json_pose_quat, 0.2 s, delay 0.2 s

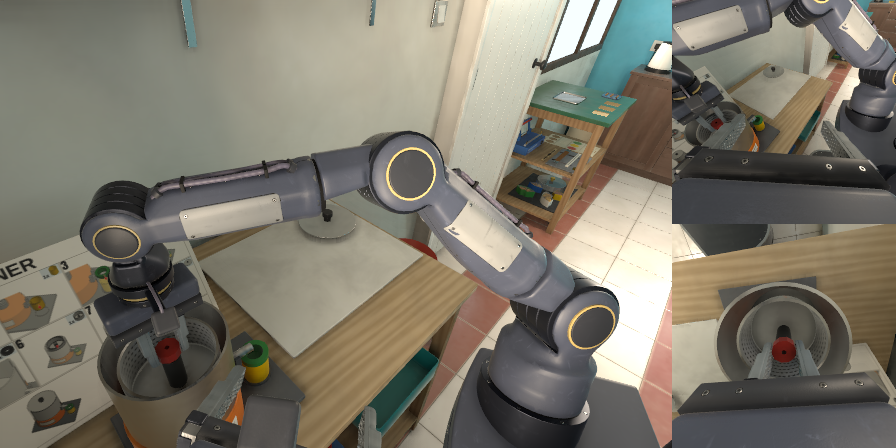R 598 10 218, 0 0 -100, 52 85 0, 32. L 363 105 368, 12 -88 -46, -99 -6 -14, 110. Base. Camera 303 266 689, 19 -79 -59, -96 -27 5
{"right": {"position": [0.598, 0.010, 0.218], "rotation": [0.001, -0.271, -0.962, 0.000], "gripper": 0.032}, "left": {"position": [0.363, 0.105, 0.368], "rotation": [0.308, 0.599, -0.612, 0.416], "gripper": 0.110}, "base": [0.000, 0.000, 0.000]}

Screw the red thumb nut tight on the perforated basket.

{"right": {"rotation": [0.001, -0.663, -0.749, 0.000], "gripper": 0.001}, "left": {"rotation": [0.307, 0.599, -0.612, 0.416]}}
